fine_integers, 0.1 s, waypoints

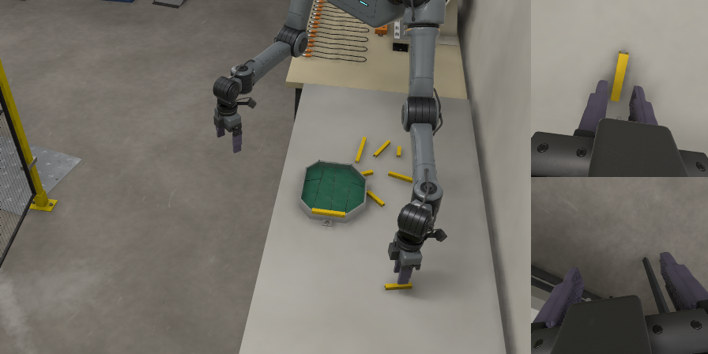R 491 -101 59, 0 0 -100, 0 -100 0, 94. L 419 657 57, 0 0 -100, -51 -86 0, 29. Base. Camera 1311 1282 1301, -43 -61 -66, -82 57 1
49093,-10076,5927,-31415,1,-2,9400,41927,65726,5659,30276,-8307,10,2895,0,0,0

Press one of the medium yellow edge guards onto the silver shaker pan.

49083,-10082,5926,-31416,2,-1,9400,41981,65800,3029,30303,-8308,27,2895,-2,-3,-1
